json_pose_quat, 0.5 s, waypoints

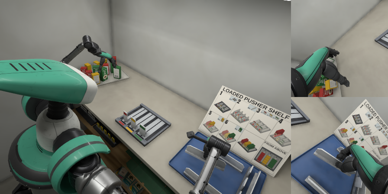R 553 -396 101, 0 1 -100, 94 35 0, 0, tips 15 40 124, 24 54 125, 6 54 125, -10 42 56, -22 42 51. L 481 377 228, 0 0 -100, -100 0 0, 96, tips 15 12 123, 21 -106 124, 4 -106 125, -13 -107 122, -28 -104 102. Base. Camera 5 -552 772, 54 59 -60, 77 -63 6
{"right": {"position": [0.553, -0.396, 0.101], "rotation": [0.002, -0.571, -0.821, -0.001], "gripper": 0.000, "thumb": [0.015, 0.040, 0.124], "index": [0.024, 0.054, 0.125], "middle": [0.006, 0.054, 0.125], "ring": [-0.010, 0.042, 0.056], "little": [-0.022, 0.042, 0.051]}, "left": {"position": [0.481, 0.377, 0.228], "rotation": [0.000, 0.707, -0.707, 0.000], "gripper": 0.096, "thumb": [0.015, 0.012, 0.123], "index": [0.021, -0.106, 0.124], "middle": [0.004, -0.106, 0.125], "ring": [-0.013, -0.107, 0.122], "little": [-0.028, -0.104, 0.102]}, "base": [0.000, 0.000, 0.000]}

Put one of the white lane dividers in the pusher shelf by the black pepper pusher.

{"right": {"position": [0.555, -0.205, 0.132], "rotation": [0.024, -0.353, -0.935, 0.025], "thumb": [0.016, 0.052, 0.119], "index": [0.022, 0.049, 0.123], "middle": [0.006, 0.049, 0.123], "little": [-0.021, 0.041, 0.052]}}
